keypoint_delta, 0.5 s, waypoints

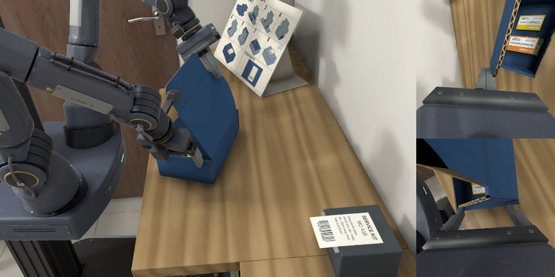R -122 575 765, 17 89 43, 93 0 -38, 100. L -13 462 983, 48 82 -32, -82 55 17, 0. Base. Camera 1507, -5 56 82, 100 8 0

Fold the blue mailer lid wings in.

R501502502499500498500499500 L520501518487505495496501493 B500500500
